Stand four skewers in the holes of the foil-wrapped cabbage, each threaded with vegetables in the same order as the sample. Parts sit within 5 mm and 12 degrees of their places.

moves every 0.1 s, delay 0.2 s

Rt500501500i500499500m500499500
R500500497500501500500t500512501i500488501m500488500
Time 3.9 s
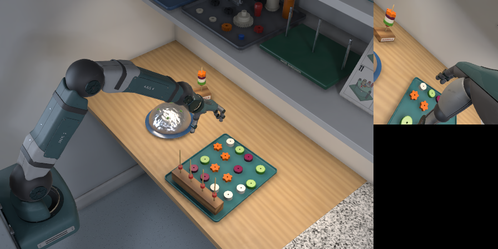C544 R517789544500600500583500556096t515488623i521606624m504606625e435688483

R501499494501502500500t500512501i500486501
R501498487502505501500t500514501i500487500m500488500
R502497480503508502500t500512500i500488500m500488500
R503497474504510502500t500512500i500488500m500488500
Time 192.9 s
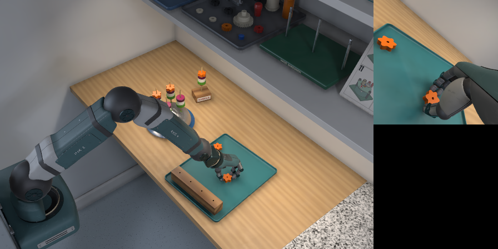C544 R536827515502600501593498537026t515525625i521566626m504567625e457708480

Rm501497499
hold
hold
R500493500
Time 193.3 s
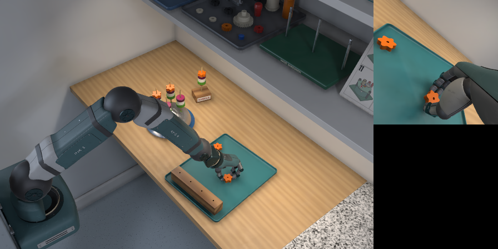C544 R537827515502600501593498537025t515526625i521565626m504567625e457708480

R499485501t500506499i500496499m500498500
R496478507500498500500t500505499i500497499m500499500
R491476515500497500500
R485474526500495500500
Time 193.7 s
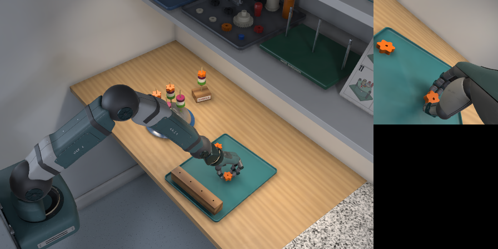C544 R536822516502600501593498538026t515525625i521565626m504567625e454704479

R480474535500493500500
R477474539500492500500
R476474541500491501500
R475474542500491501500
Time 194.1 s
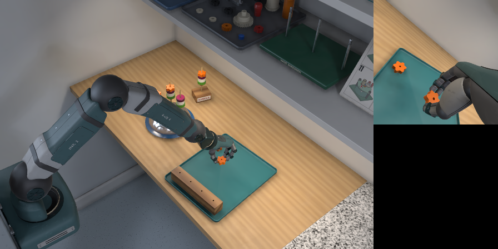C544 R528811529502600501589497546026t515525625i521565626m504567625e447698483

R475474542500491500500
R475474542500491500500
R475474542500492500500
R475474542500492500500
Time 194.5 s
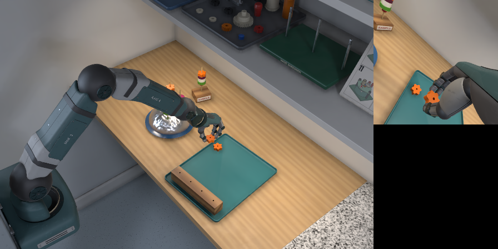C544 R518800546502600501582498557026t515525625i521565626m504567625e439693487

R475475542500492500500
R475474542500492500500
R475474542500492500500
R475474542500492500500
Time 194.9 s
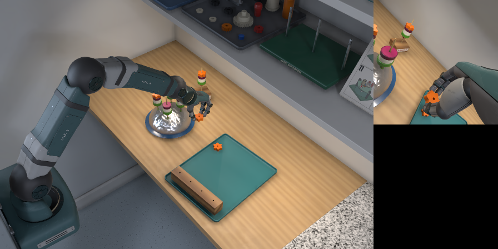C544 R509789563502600501574498567026t515525625i521565626m504567625e433691491

R475474542500492500500
R475475540500493500500
R477477537500493500500
R482483529500495500500
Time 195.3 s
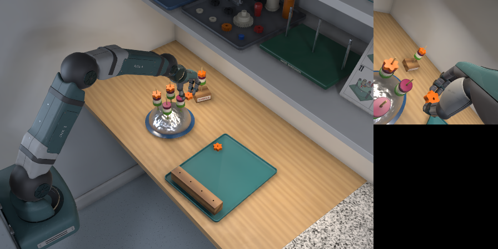C544 R499778580502600501566498575026t515525625i521565626m504567625e428690495

R488489519500497500500
R494495509
R498499503501500500500
hold
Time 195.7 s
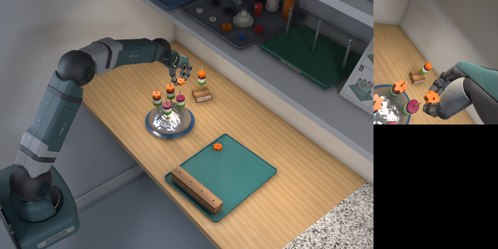C544 R494773589501600501562498579026t515525625i521565626m504567625e426691498

hold
hold
R500510500
R500519500
R500520500
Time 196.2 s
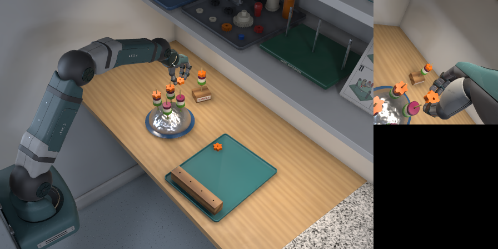C544 R493773589502600502562497578026t515525625i521565626m504567625e426692498

R500515500
R500512499
R500513500
R500520500
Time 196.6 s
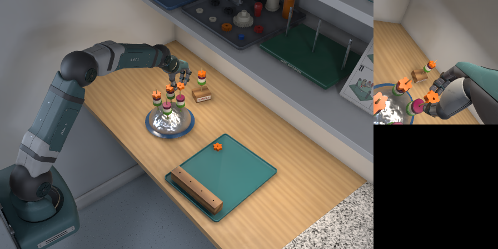C544 R493781589501600502562498578026t515525625i521565626m504567625e428694500

R500525501
R501522501
R501513501t500504499i500498499
R500507500t500501500i500499500m500499500
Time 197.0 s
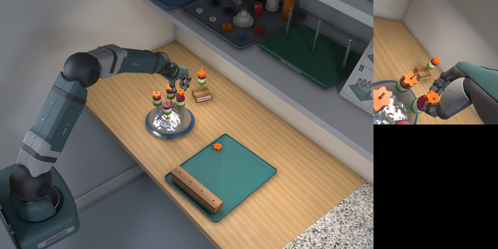C544 R494789590501600502562498578026t515525625i521565626m504567625e430697503

Rt500499500i500501500m500501500
Rt500497500i500503500m500504500
Rt500495500i500505500m500506500
Ri500507500m500504500
